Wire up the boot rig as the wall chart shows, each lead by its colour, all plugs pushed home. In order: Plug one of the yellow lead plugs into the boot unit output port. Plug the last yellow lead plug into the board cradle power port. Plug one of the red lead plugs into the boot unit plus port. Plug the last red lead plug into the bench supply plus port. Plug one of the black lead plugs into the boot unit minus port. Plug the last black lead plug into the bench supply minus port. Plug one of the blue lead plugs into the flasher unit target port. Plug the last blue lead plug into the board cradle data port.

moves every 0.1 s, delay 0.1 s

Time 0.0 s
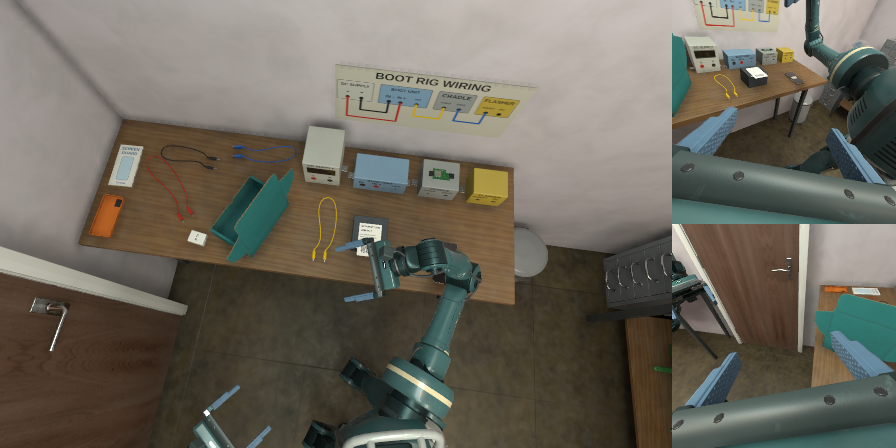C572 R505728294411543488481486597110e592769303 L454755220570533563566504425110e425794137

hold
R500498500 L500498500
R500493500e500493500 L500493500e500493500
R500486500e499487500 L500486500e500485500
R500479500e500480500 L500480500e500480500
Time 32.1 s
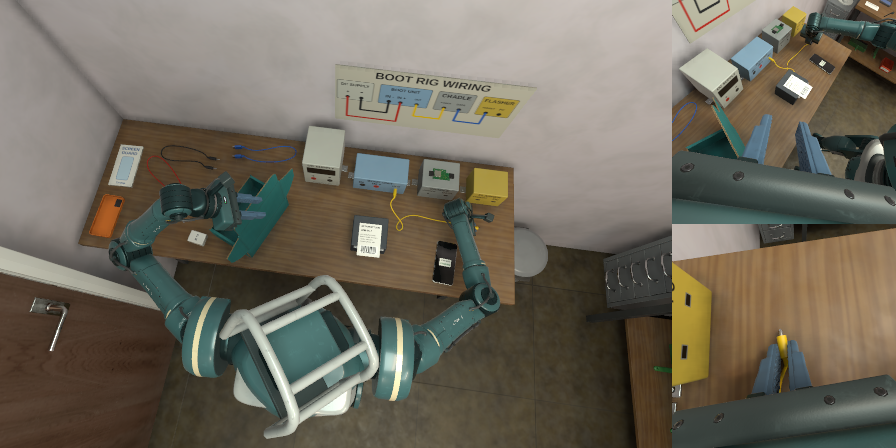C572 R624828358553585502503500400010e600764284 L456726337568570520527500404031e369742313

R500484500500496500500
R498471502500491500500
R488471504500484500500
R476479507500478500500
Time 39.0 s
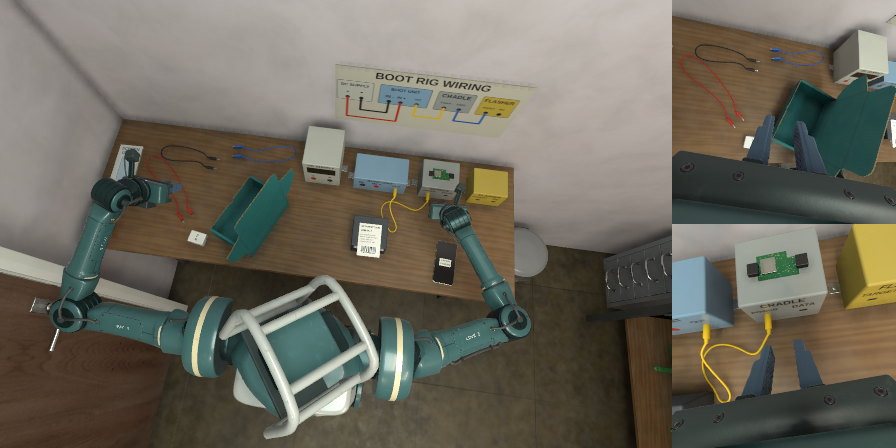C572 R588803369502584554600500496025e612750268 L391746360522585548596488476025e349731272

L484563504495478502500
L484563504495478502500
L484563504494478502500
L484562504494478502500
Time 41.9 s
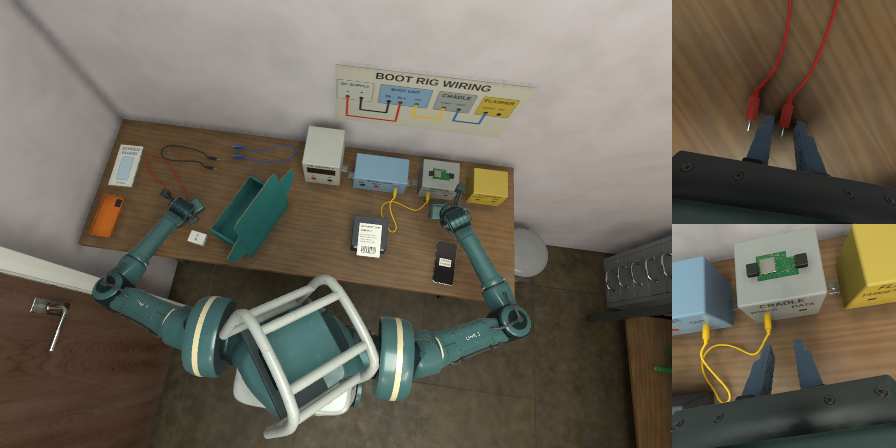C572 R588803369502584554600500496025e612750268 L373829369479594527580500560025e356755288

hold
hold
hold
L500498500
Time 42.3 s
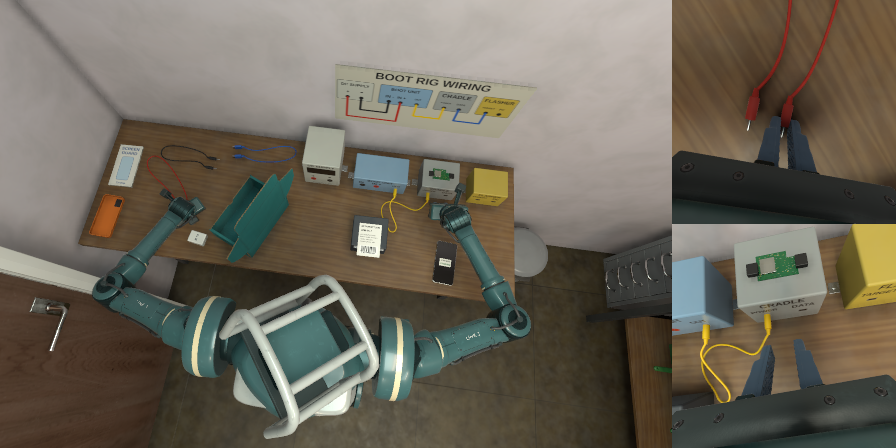C572 R588803369502584554600500496025e612750268 L373829369480594527580500560010e356755288

L500484500
L499467499501500500500
L498453498502502501500
L498444498504504502500
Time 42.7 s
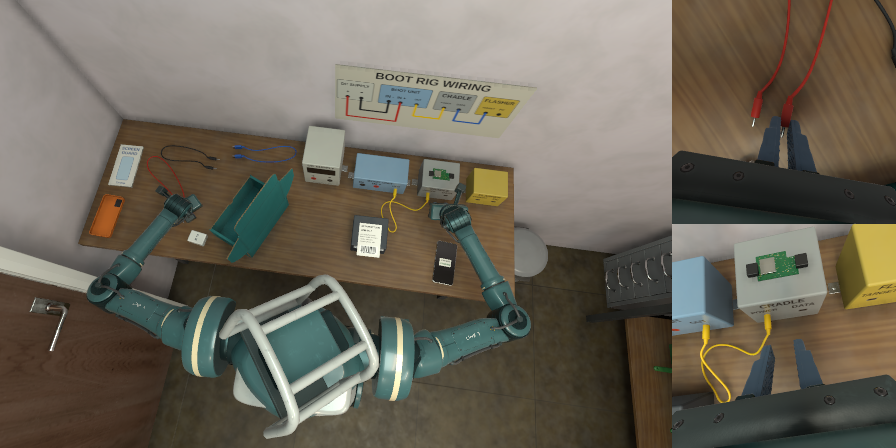C572 R588803369502584554600500496025e612750268 L372819369479594528580500560010e355752286

L498438497506506503500
L497434497507507503500
L497433496507508503500
L497434496507507503500
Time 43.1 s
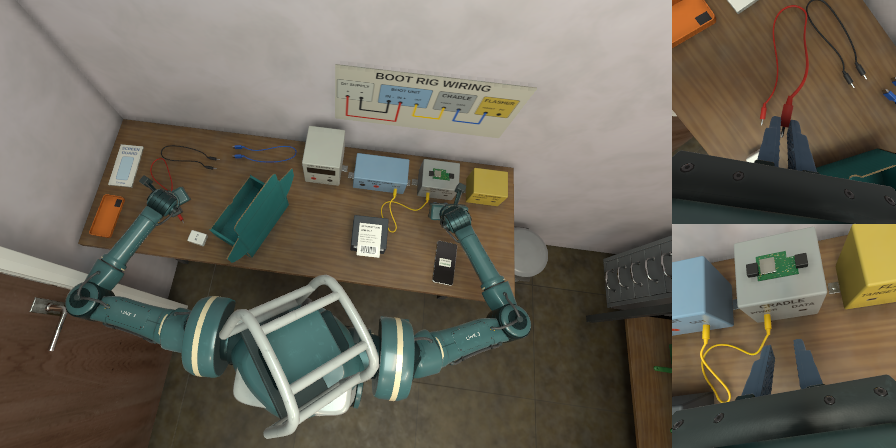C572 R588803369502584554600500496025e612750268 L371791368478590539585498552010e350741280

L496434496507507504500
L496433496507507504500
L497434496507507503500
L497434496507507503500
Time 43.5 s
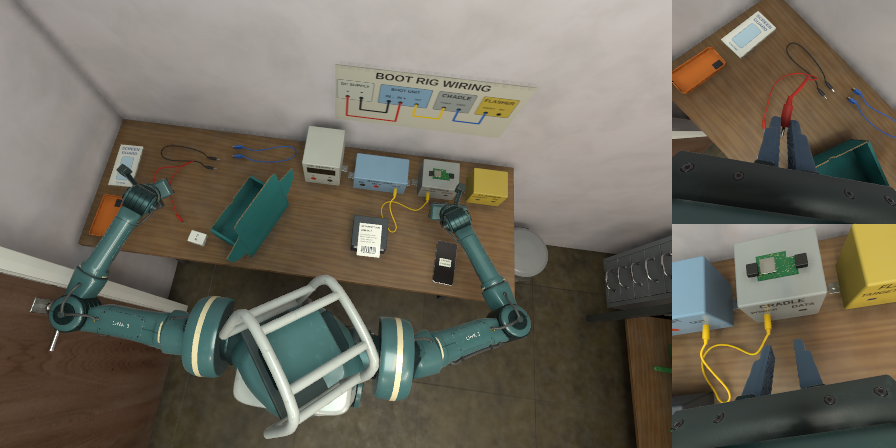C572 R588803369502584554600500496025e612750268 L370762366479584551591498542010e349732273

L497433496507507503500
L497434496507507503500
L497435495507507504500
L498434492507507504500e506509530
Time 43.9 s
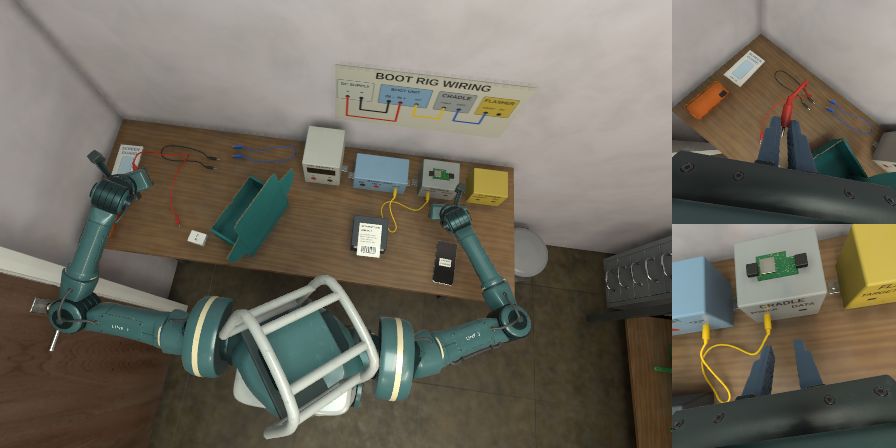C572 R588803369502584554600500496025e612750268 L368733364481576562595498532010e349731273

Re501498500 L499435489509508503500e507502528
L501436487511510502500e508496524
L503435484514512501500e507491518
L505436482516514500500e504486508
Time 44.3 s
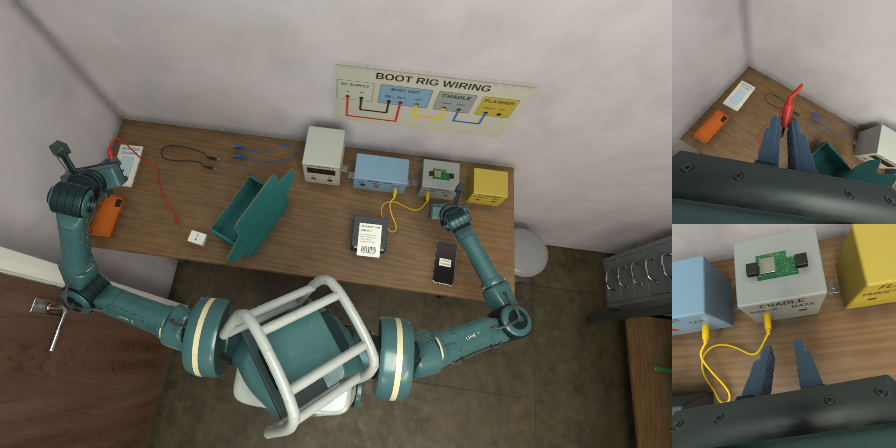C572 R588803369502584554600500496025e612750268 L369700358489564576599498515010e352731287

L505436478518515500500e502484502
L507436476518515500500e503482503
L510437474518515500500e504480504
L513439472518515500500e505477504
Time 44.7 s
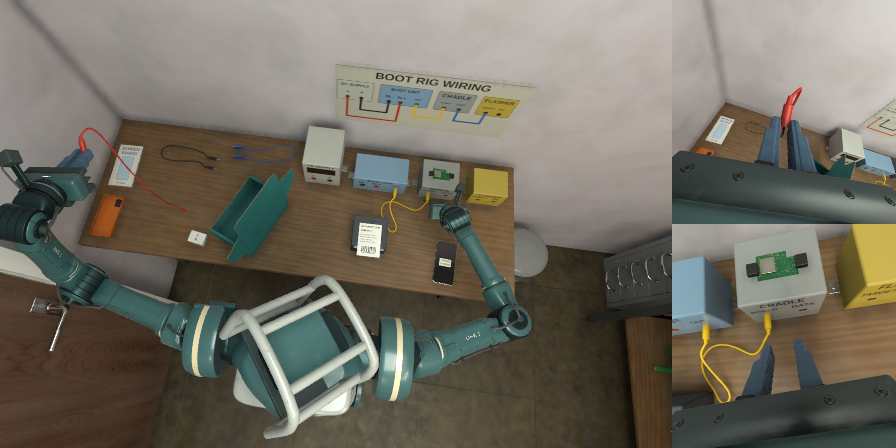C572 R588803369502584554600500496025e612750268 L371676349506545589600497495010e353725288

L518441469517515499500e507474505
L523443467514516499500e509470504
L529448465510517498500e509467498
L533451462508517497500e510465494
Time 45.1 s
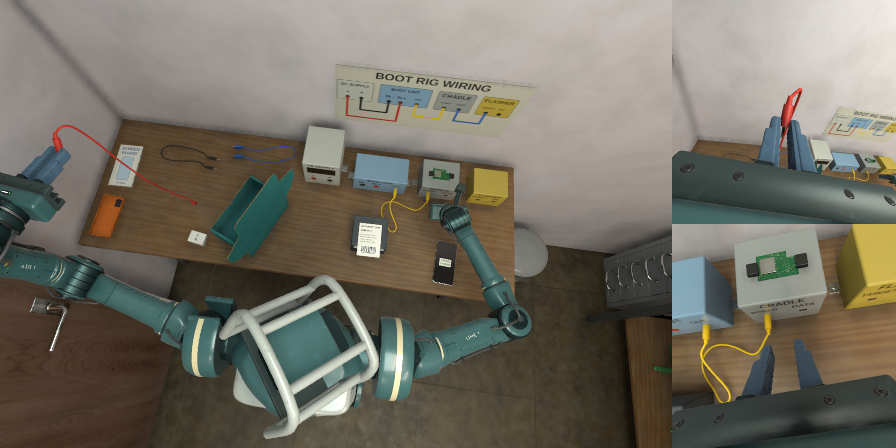C572 R588803369502584554600500496025e612750268 L380650335528524593596500471010e357714290

L537455461507516497500e511467493
L541459461507517497500
L547463464506517497500
L552468469505517498500
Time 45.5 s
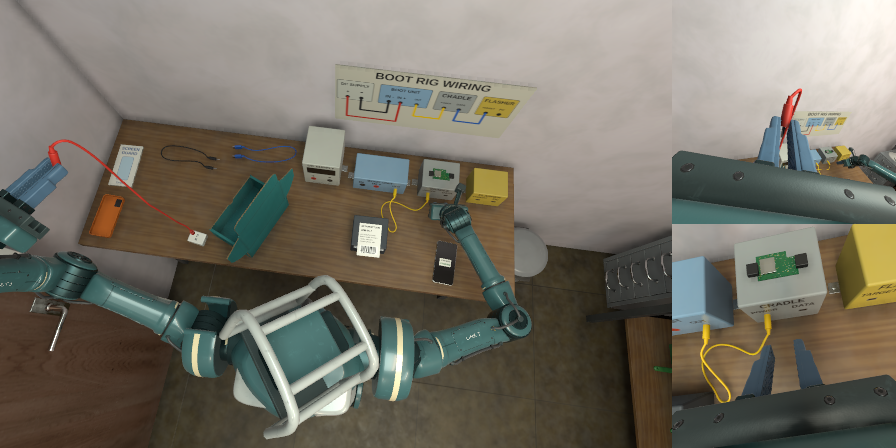C572 R588803369502584554600500496025e612750268 L397632318551514585586500448010e362699288

L559476475500516501500
L564484481496515504500
L567493491494513506500
L566501502494512506500
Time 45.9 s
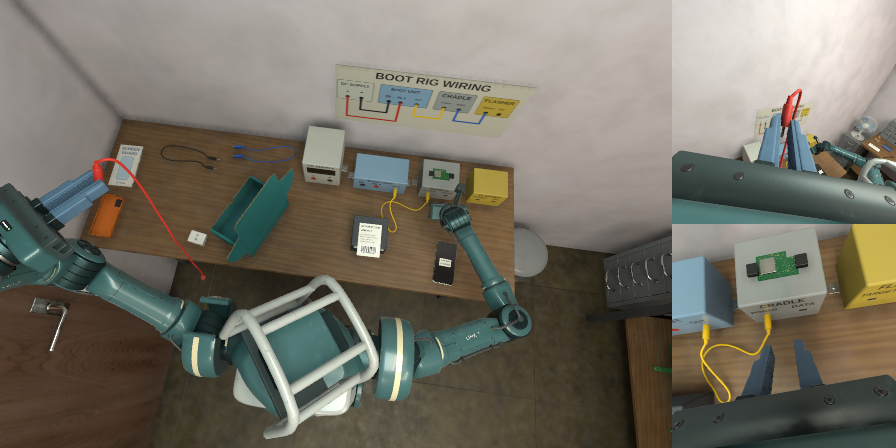C572 R588803369502584554600500496025e612750268 L423622308569517571572501430010e373686292

L563507515494509505500
L558511526495506505500
L552515535496502505500
L548518541496499504500
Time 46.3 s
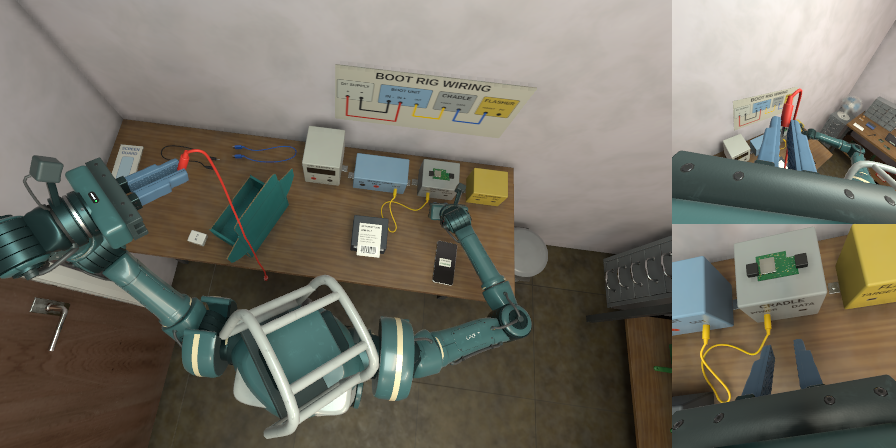C572 R588803369502584554600500496025e612750268 L450626316574529560563500422010e385680299

L543519543497497504500
L539518543497497504500
L534517540497498503500
L530515537498498502500
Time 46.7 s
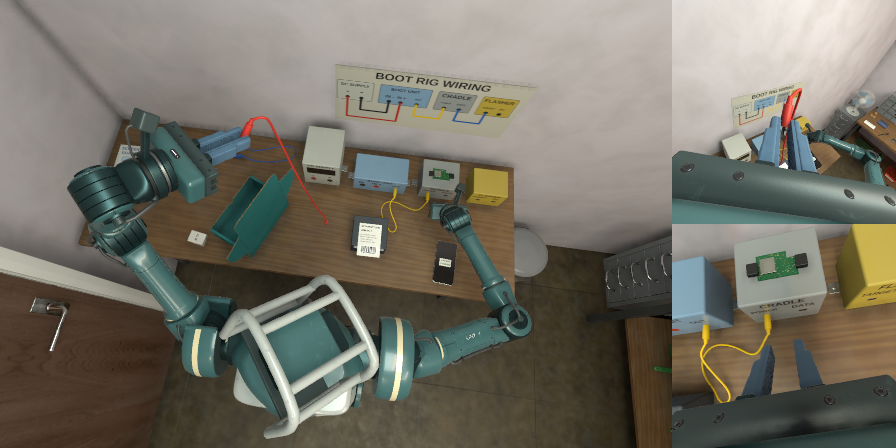C572 R588803369502584554600500496025e612750268 L468634334570537561566500425010e394681308

L526513532498498502500
L522511526498498502500
L519509521499499502500
L515508517499499501500
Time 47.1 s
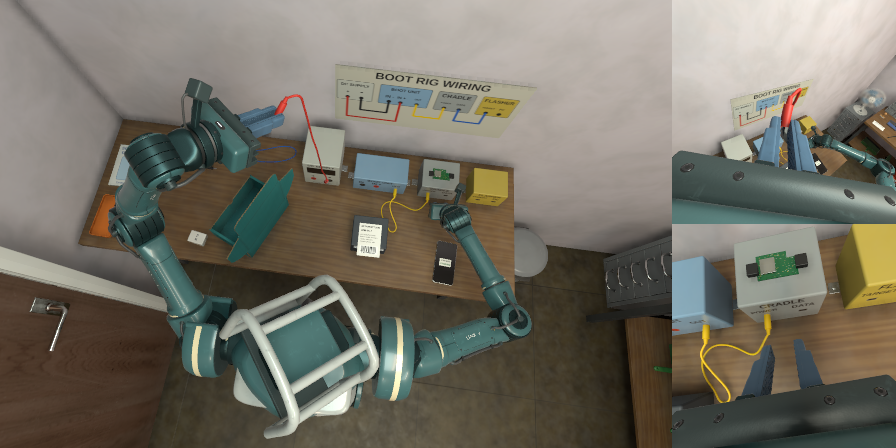C572 R588803369502584554600500496025e612750268 L479640348567541562568500426010e402682313

L508504510
hold
hold
hold
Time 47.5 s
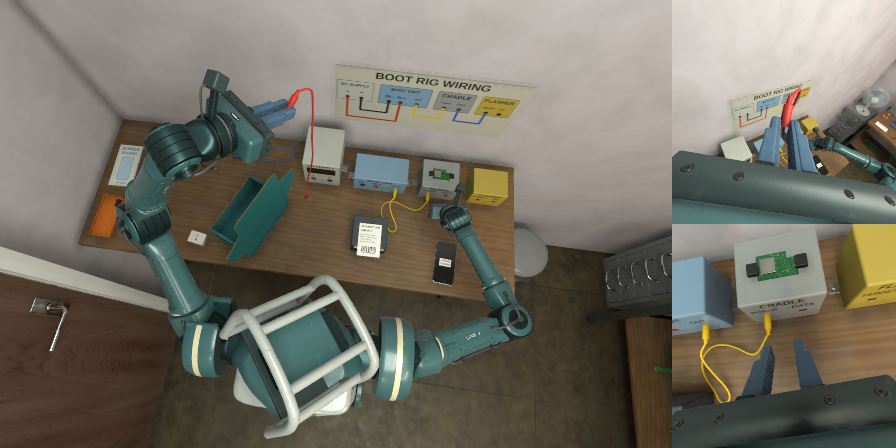C572 R588803369502584554600500496025e612750268 L482642351566542562568500427010e405682314

L500500500
hold
hold
hold
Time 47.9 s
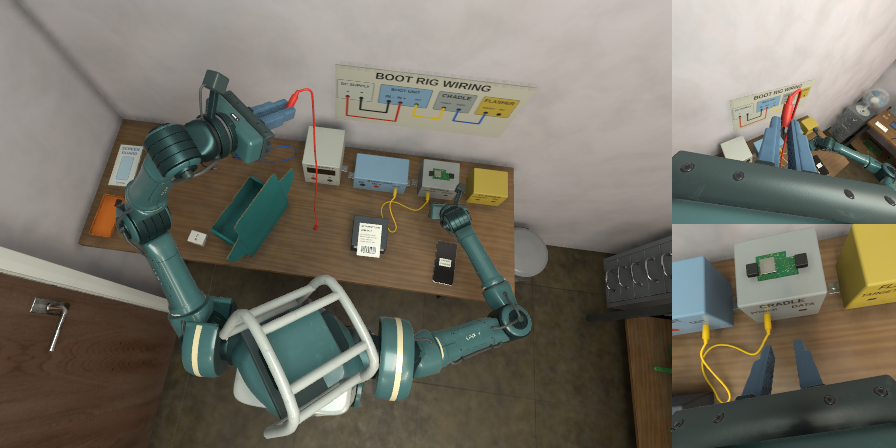C572 R588803369502584554600500496025e612750268 L482642351566542562568500427010e405682314

hold
hold
hold
hold
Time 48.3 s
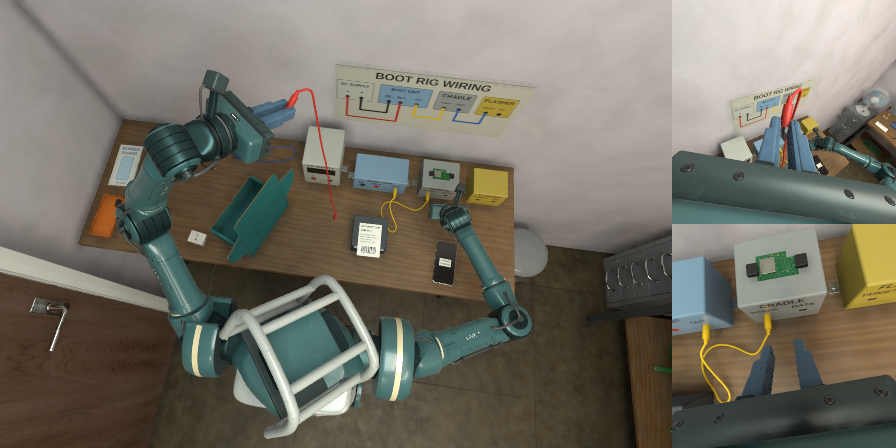C572 R588803369502584554600500496025e612750268 L482642351566542562568500427010e405682314

hold
hold
hold
hold
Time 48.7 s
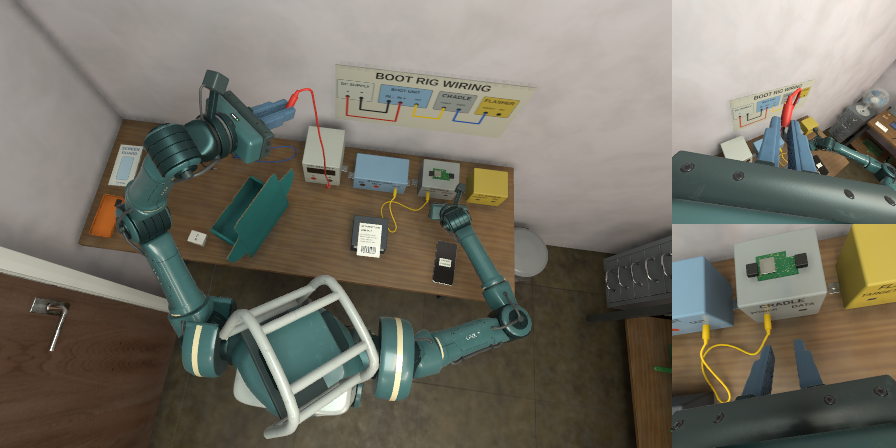C572 R588803369502584554600500496025e612750268 L482642351566542562568500427010e405682314

hold
hold
hold
hold
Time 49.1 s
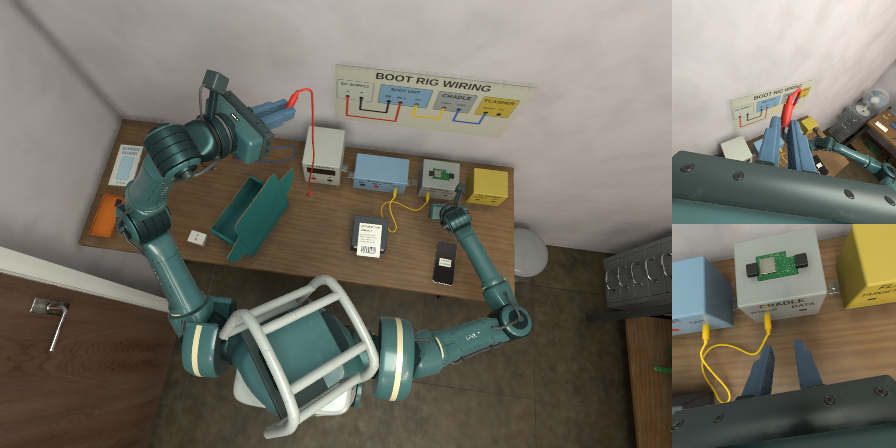C572 R588803369502584554600500496025e612750268 L482642351566542562568500427010e405682314

hold
hold
hold
hold
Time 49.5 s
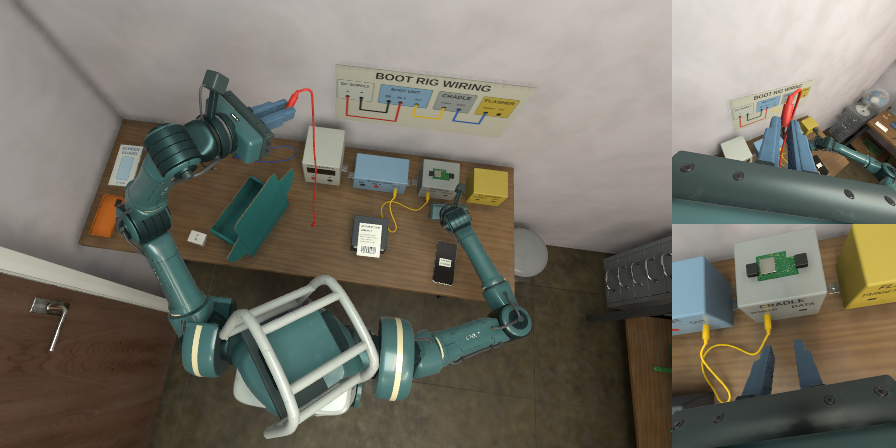C572 R588803369502584554600500496025e612750268 L482642351566542562568500427010e405682314

hold
hold
hold
hold
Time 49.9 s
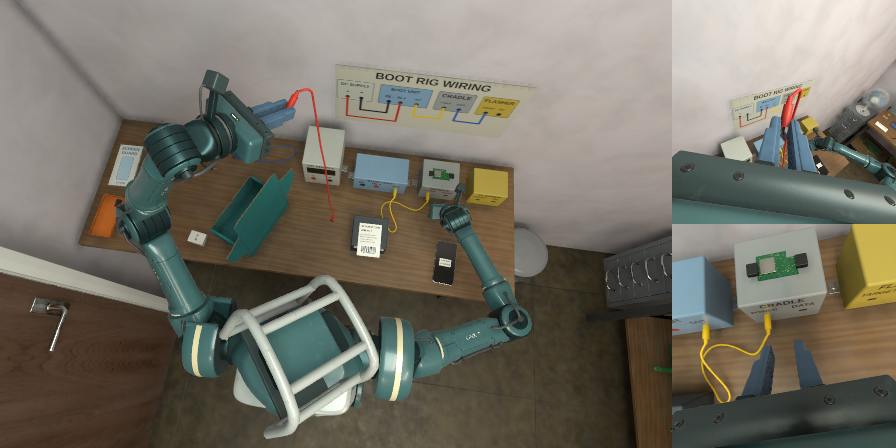C572 R588803369502584554600500496025e612750268 L482642351566542562568500427010e405682314

hold
hold
hold
hold
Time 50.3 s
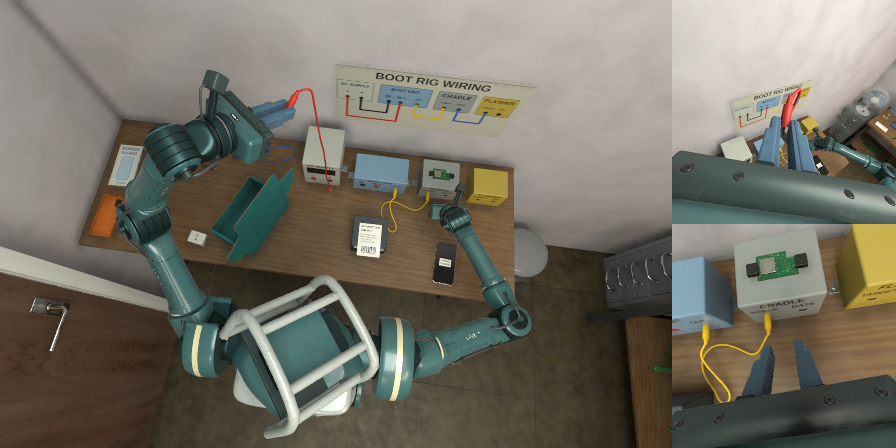C572 R588803369502584554600500496025e612750268 L482642351566542562568500427010e405682314

hold
hold
hold
hold
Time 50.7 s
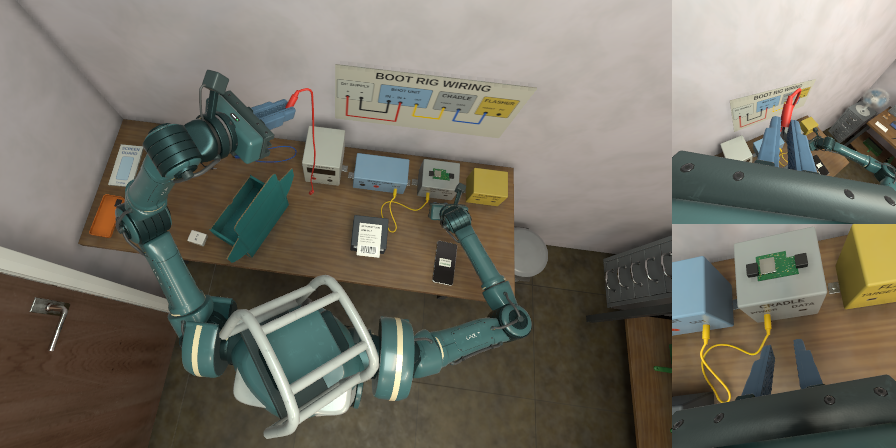C572 R588803369502584554600500496025e612750268 L482642351566542562568500427010e405682314

hold
hold
hold
hold
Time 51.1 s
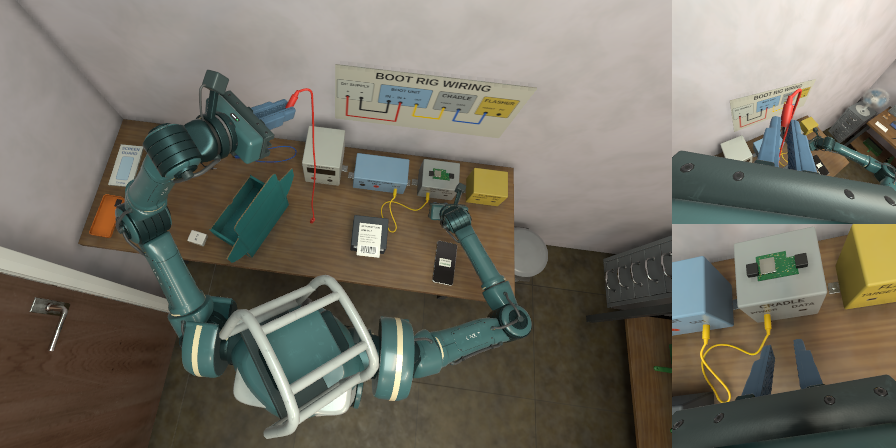C572 R588803369502584554600500496025e612750268 L482642351566542562568500427010e405682314

hold
hold
hold
hold
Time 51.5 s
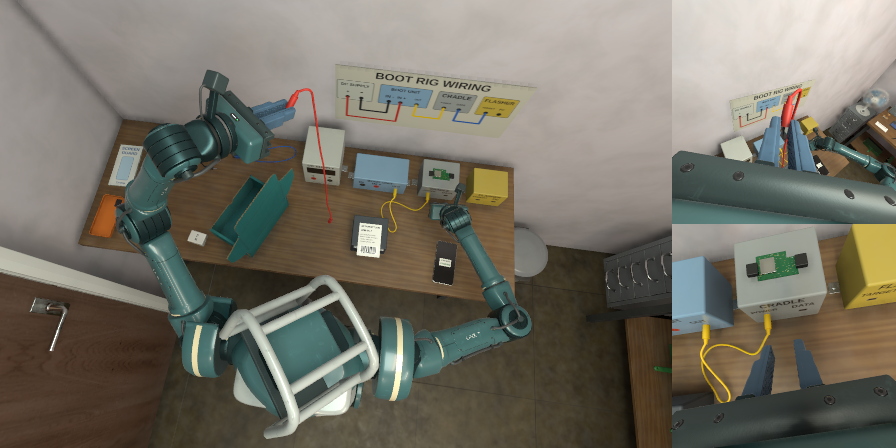C572 R588803369502584554600500496025e612750268 L482642351566542562568500427010e405682314

hold
hold
hold
hold
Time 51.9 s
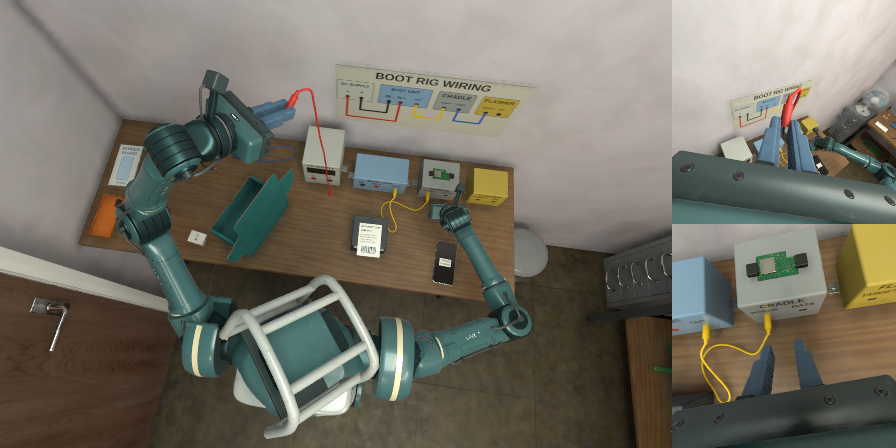C572 R588803369502584554600500496025e612750268 L482642351566542562568500427010e405682314

hold
hold
hold
hold
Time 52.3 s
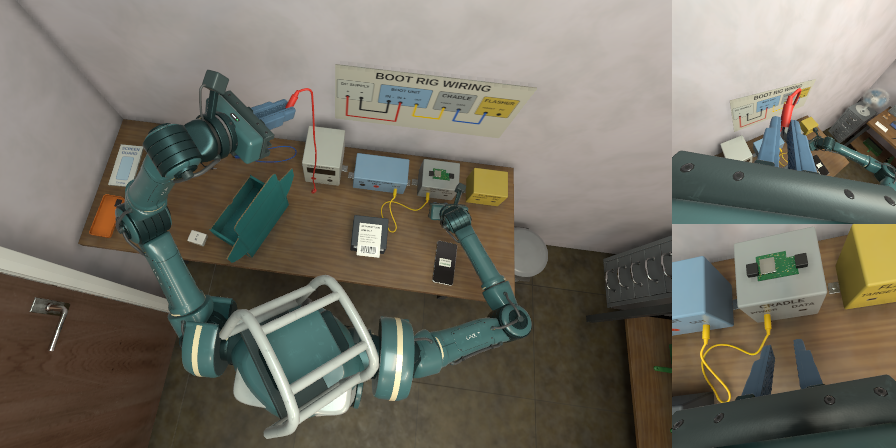C572 R588803369502584554600500496025e612750268 L482642351566542562568500427010e405682314

hold
hold
hold
hold
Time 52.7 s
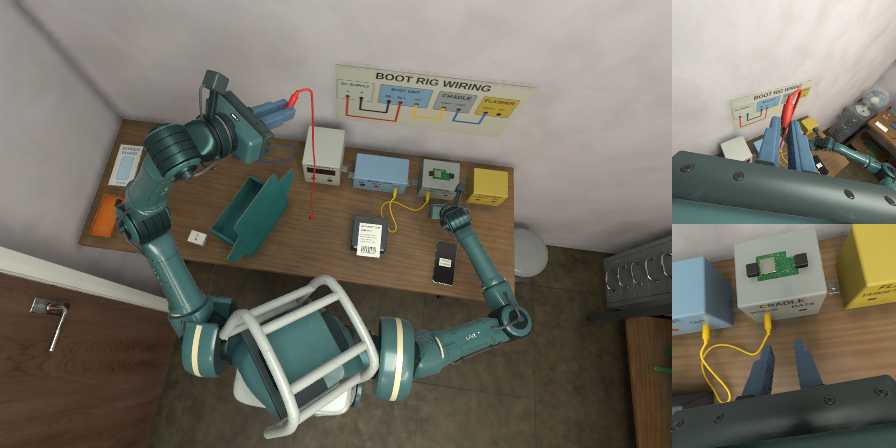C572 R588803369502584554600500496025e612750268 L482642351566542562568500427010e405682314

hold
hold
hold
hold
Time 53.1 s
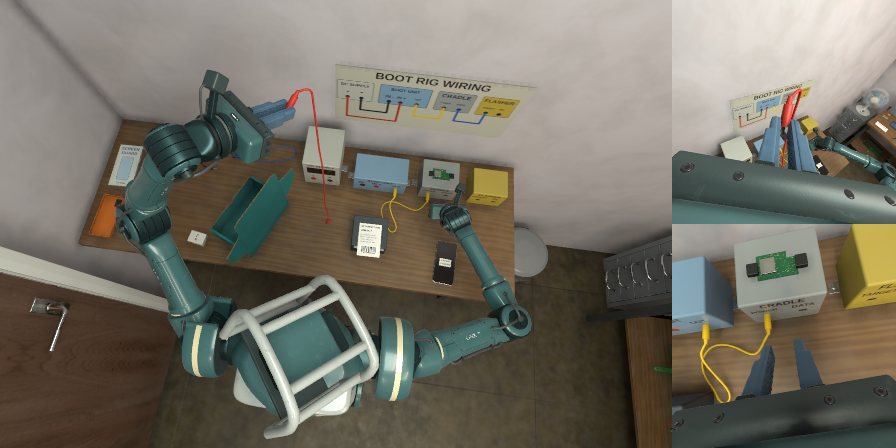C572 R588803369502584554600500496025e612750268 L482642351566542562568500427010e405682314

hold
hold
hold
hold
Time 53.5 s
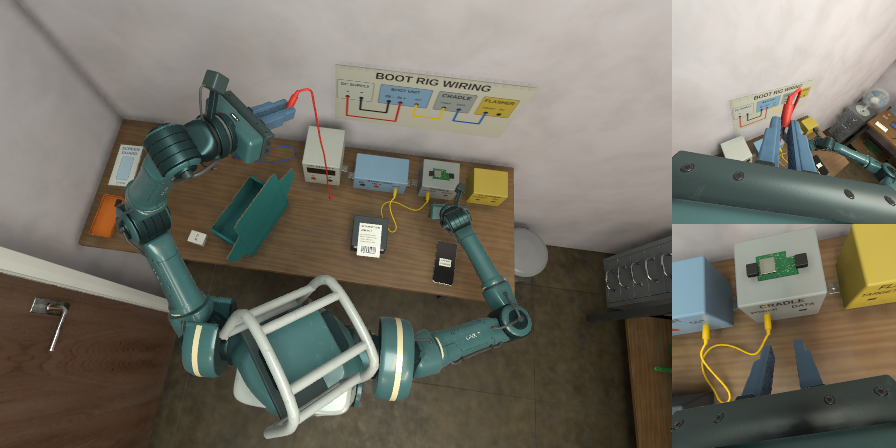C572 R588803369502584554600500496025e612750268 L482642351566542562568500427010e405682314

hold
hold
hold
hold
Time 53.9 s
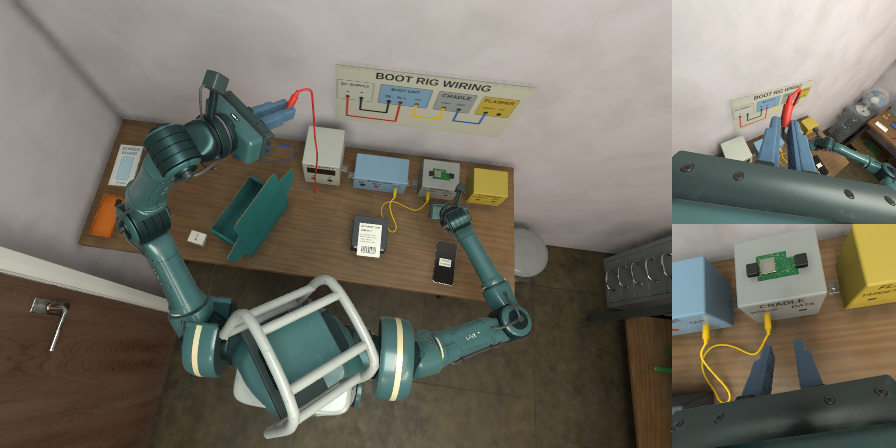C572 R588803369502584554600500496025e612750268 L482642351566542562568500427010e405682314

hold
hold
hold
hold
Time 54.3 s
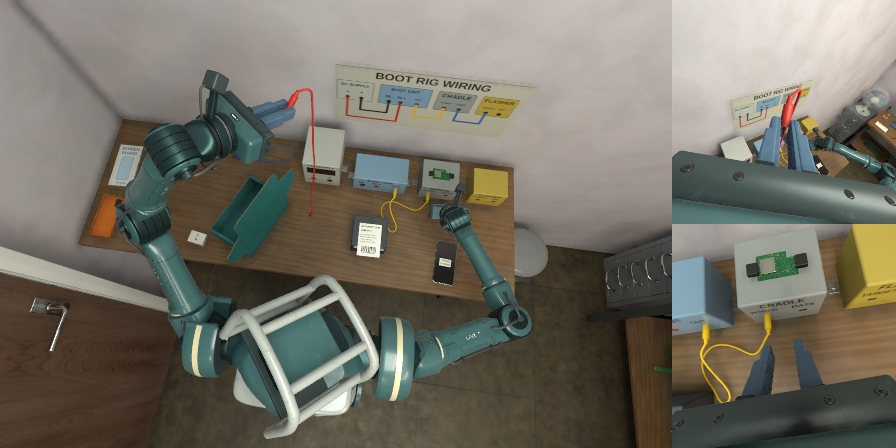C572 R588803369502584554600500496025e612750268 L482642351566542562568500427010e405682314

hold
hold
hold
hold
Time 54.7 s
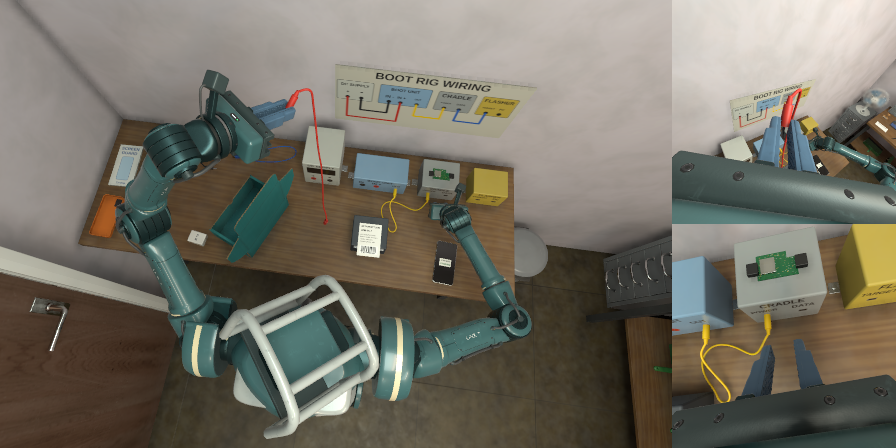C572 R588803369502584554600500496025e612750268 L482642351566542562568500427010e405682314

hold
hold
hold
hold
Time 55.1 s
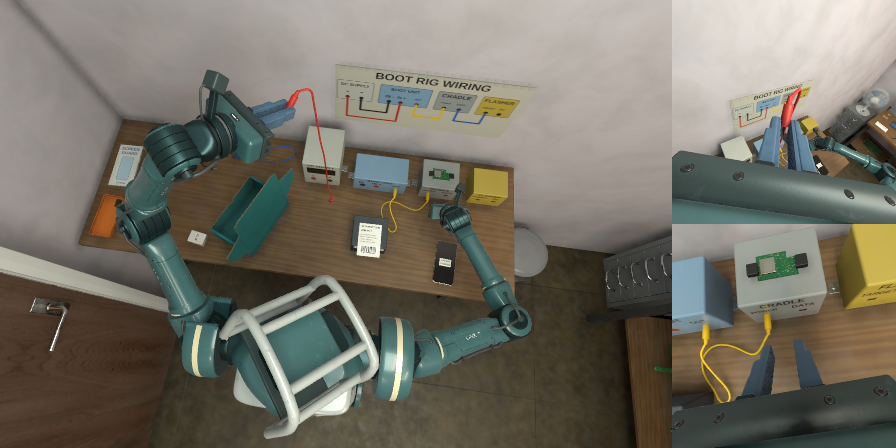C572 R588803369502584554600500496025e612750268 L482642351566542562568500427010e405682314

hold
hold
hold
L499502500499500501500
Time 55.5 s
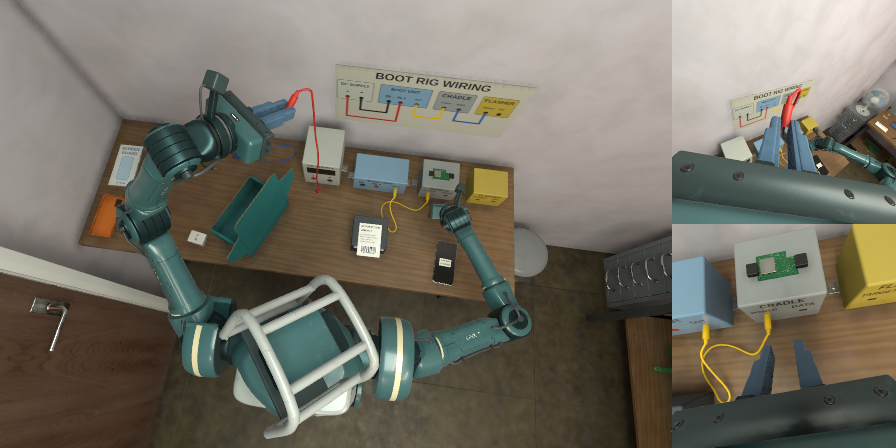C572 R588803369502584554600500496025e612750268 L482642351566542562568500427010e405682314

L497513501496502505500
L495526503493504509500
L493534504491505512500
L493537504490505514500
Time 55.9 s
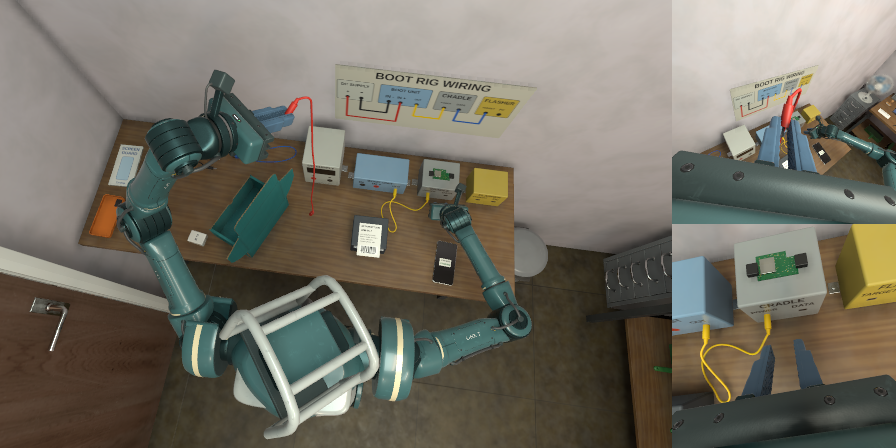C572 R588803369502584554600500496025e612750268 L481649352564552556565501424010e405683315

L493536503490505514500
L494536503490505513500
L494536503489505513500e501505504
L495535503489505514500e500500500
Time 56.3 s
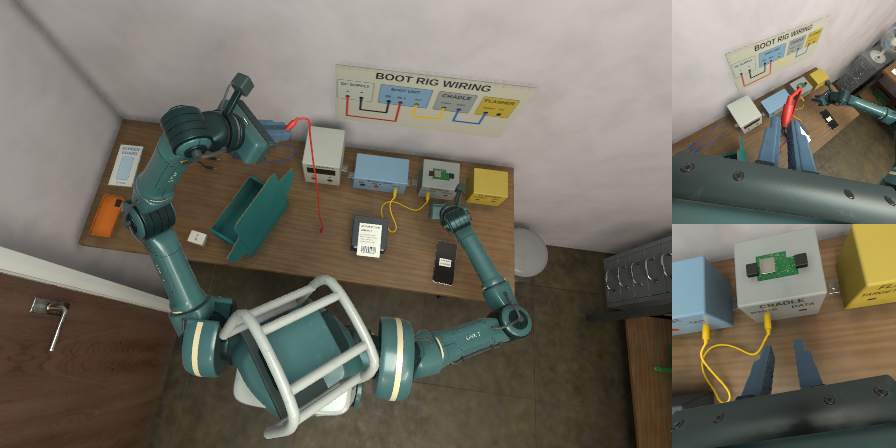C572 R588803369502584554600500496025e612750268 L478665353556572542559502420010e405687319

L497533503490505514500e501496498
L500533503491505512500e501496497
L505538506494505508500e495505501
L510543510498504503500
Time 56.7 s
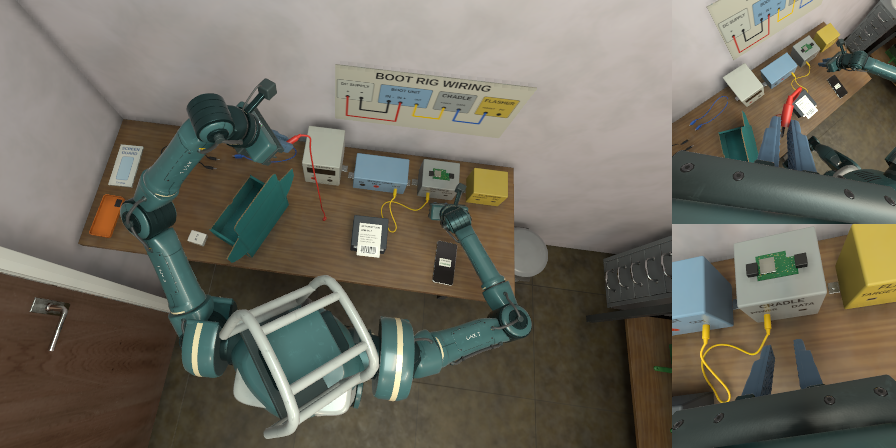C572 R588803369502584554600500496025e612750268 L477680355543586527553500415010e405686318

L515546512500503500500
L519545512500503499500
L523544510500504500500
R498498499500499500503 L524544508500504500500
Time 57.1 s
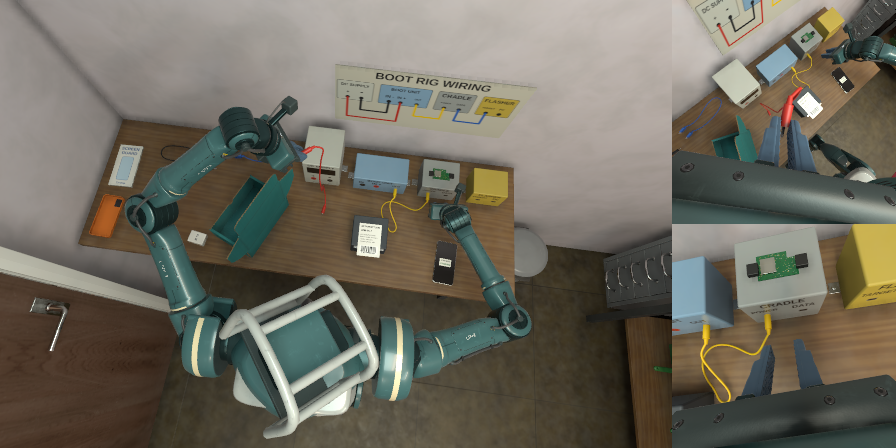C572 R588803369502584554600500496025e612750268 L484700360543587524548500412010e403694323

R488488499498494502500 L523544505500504500500
R477476498496488503500 L522543503500504499500
R466466497495483504500 L522543501500504499500
R460461496494479504500 L521542500500504500500
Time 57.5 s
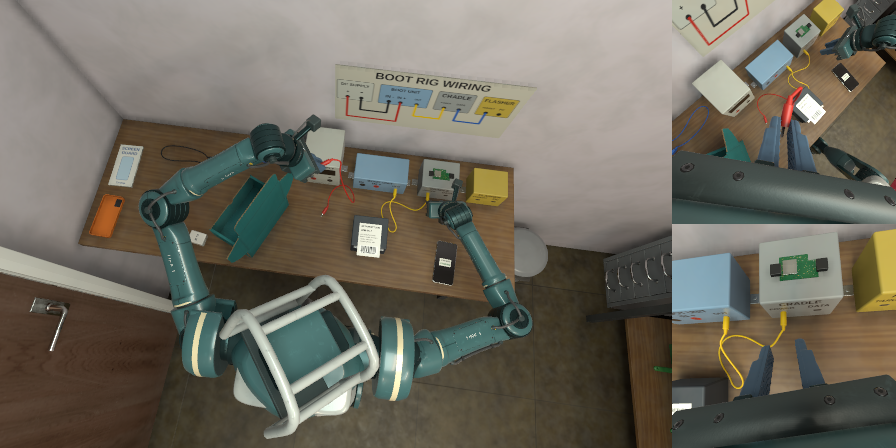C572 R581796368493586551600503508028e612748269 L494720362545587521543500410010e404703328

R456455495493477505500 L519538499501504500500
R454453494492476505500 L516534498502504500500
R454452494493475505500 L510526497510506502500
R454451494493475506500 L506521495520508505500e495498498
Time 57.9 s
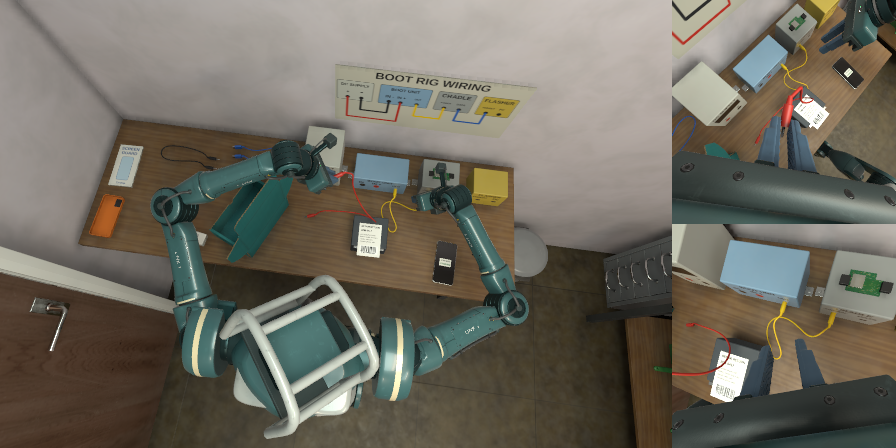C572 R563776366473589536591511540028e609745278 L502736361546586520537503407010e407711332

R454451493492475506500 L503517494525509506500
R455452493492475505500 L503516494525509506500
R456454493493476505500 L503517495525509506500
R458458492493476505500 L504517495525509506500
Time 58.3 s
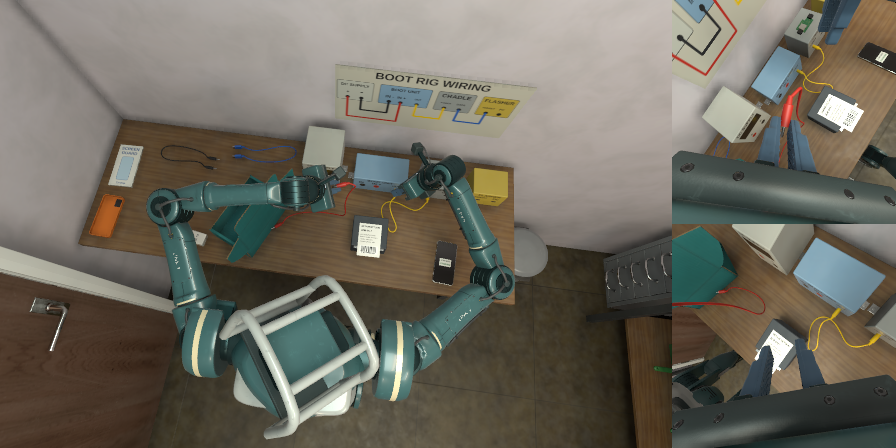C572 R543755363457589512569523569028e601740294 L504744359543578545522539411010e405710331

R459467490493475505500 L505515493525509505500
R461479489493475505500e473480524 L505515493524509505500
R465496487493478505500e482484514 L505515493524509506500
R471508487494481504500e486494510 L505515493525509506500
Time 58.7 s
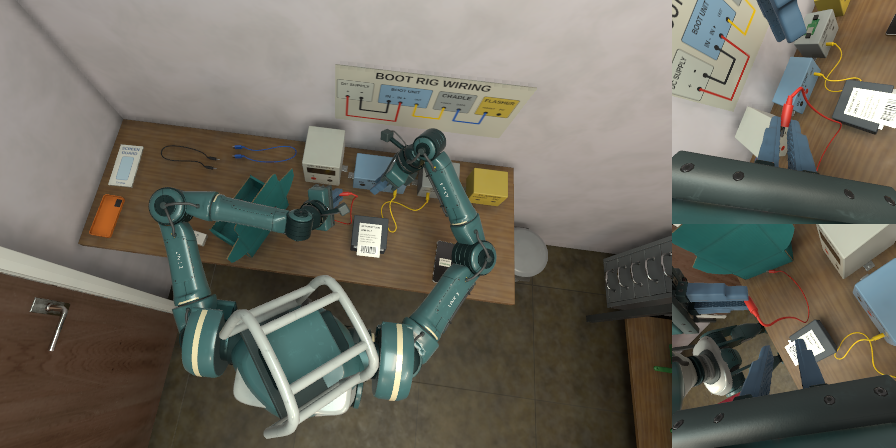C572 R526743358451586486538535586028e588732307 L505751356545562565506570429010e406711332

R479516488496485503500e490502508 L505514492525509506500
R487517491497490502500e497502502 L505512493522508505500
R493511495498495502500e499501501 L504508495514505503500
hold
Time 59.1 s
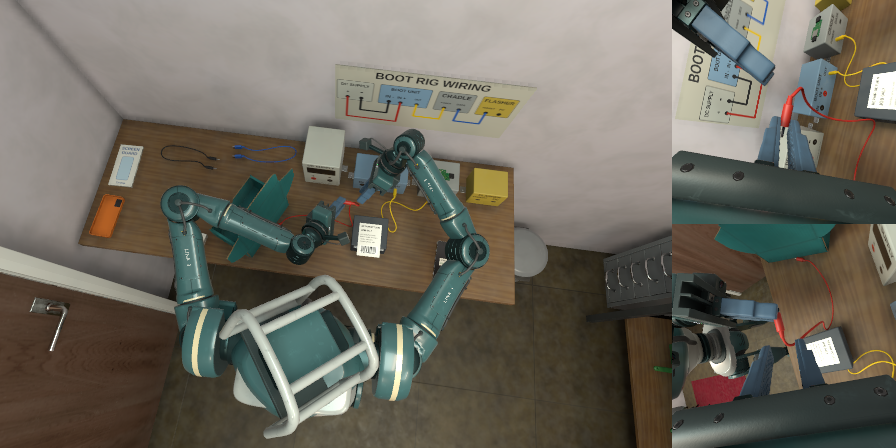C572 R518749353453583471519542589028e584730311 L507757352550541576492590457010e411713334

hold
hold
R493505498500498500500
R486511496500497499500
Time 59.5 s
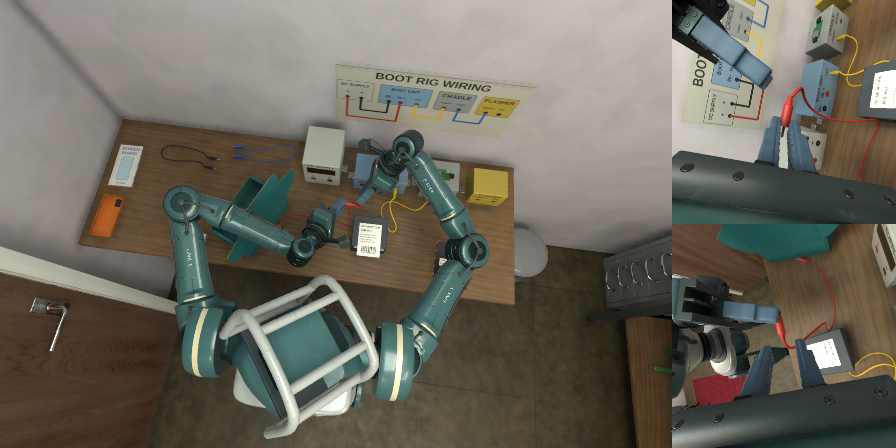C572 R517750353452582470518543589028e584730311 L508757352550540577491590458010e412714334

R486513496500498499500
R490513496
R493511496
R496508497
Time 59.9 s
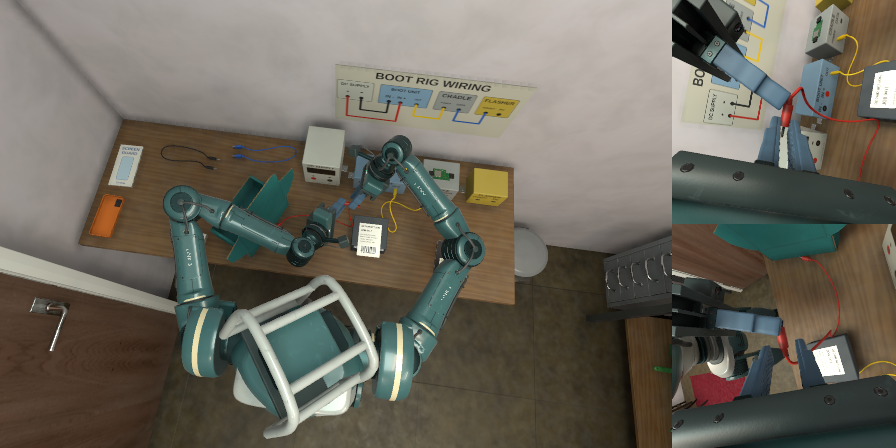C572 R512755351454583469516542589028e582733312 L508757352550540577491590458010e411714334

R498504498
hold
hold
R500500500500500500472
hold
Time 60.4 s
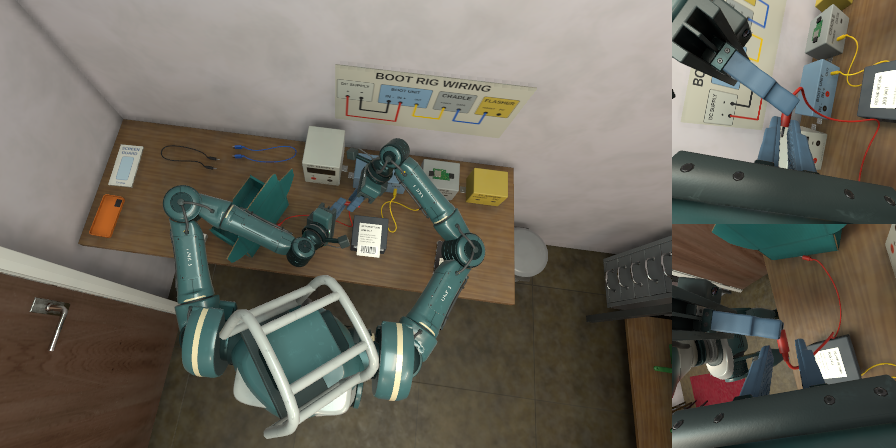C572 R511757350453583469516542589028e582734311 L508757352550540577491590458010e411714334

hold
hold
R500500500
hold
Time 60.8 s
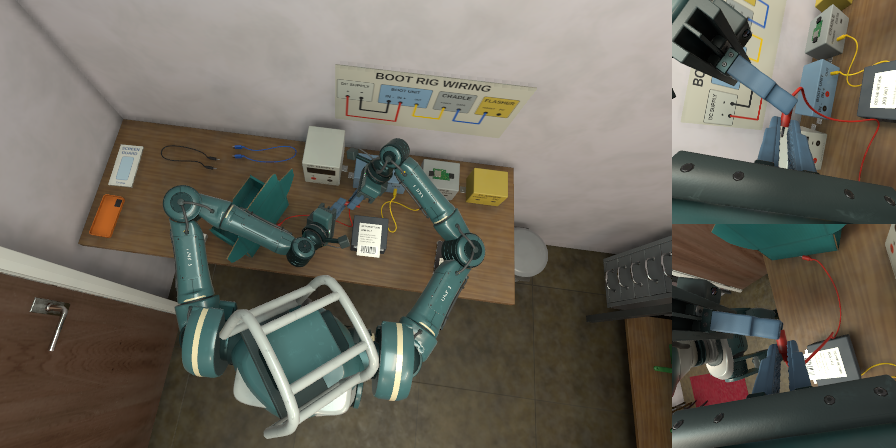C572 R511757350453583469516542589010e582734311 L508757352550540577491590458010e411714334

hold
hold
L500500500500500500514
hold
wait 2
